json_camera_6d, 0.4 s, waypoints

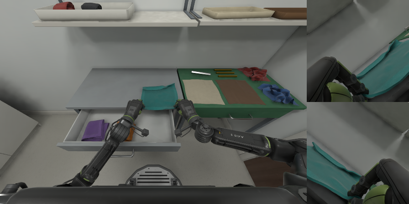R 138 26 610, -19 -2 98, -20 -98 -6, 0, tips 15 37 125, 24 49 125, 8 52 127, -9 40 61, -21 40 54. L -67 27 613, 18 -1 98, -21 98 5, 0, tips 15 -38 126, 25 -48 125, 7 -52 126, -10 -40 63, -21 -39 57. Base. Head 0 50. Camera 1280, 0 -64 -76
{"right": {"position": [0.138, 0.026, 0.610], "rotation": [-0.961, 0.209, -0.179, -0.202, -0.978, -0.058], "gripper": 0.000, "thumb": [0.015, 0.037, 0.125], "index": [0.024, 0.049, 0.125], "middle": [0.008, 0.052, 0.127], "ring": [-0.009, 0.040, 0.061], "little": [-0.021, 0.040, 0.054]}, "left": {"position": [-0.067, 0.027, 0.613], "rotation": [0.960, 0.216, -0.177, -0.210, 0.976, 0.052], "gripper": 0.000, "thumb": [0.015, -0.038, 0.126], "index": [0.025, -0.048, 0.125], "middle": [0.007, -0.052, 0.126], "ring": [-0.010, -0.040, 0.063], "little": [-0.021, -0.039, 0.057]}, "base": [0.000, 0.000, 0.000], "head": [0.000, 0.870]}

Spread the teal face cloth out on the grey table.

{"right": {"position": [0.139, 0.002, 0.582], "rotation": [-0.962, 0.207, -0.180, -0.209, -0.978, -0.007], "gripper": 0.000, "thumb": [0.017, 0.057, 0.118], "index": [0.022, 0.041, 0.122], "middle": [0.006, 0.042, 0.122], "ring": [-0.010, 0.041, 0.058], "little": [-0.021, 0.040, 0.052]}, "left": {"position": [-0.067, 0.004, 0.586], "rotation": [0.960, 0.219, -0.174, -0.222, 0.975, 0.000], "gripper": 0.000, "thumb": [0.017, -0.058, 0.119], "index": [0.022, -0.040, 0.122], "middle": [0.006, -0.042, 0.122], "ring": [-0.010, -0.040, 0.059], "little": [-0.020, -0.040, 0.054]}, "base": [0.000, 0.000, 0.000], "head": [0.000, 0.870]}
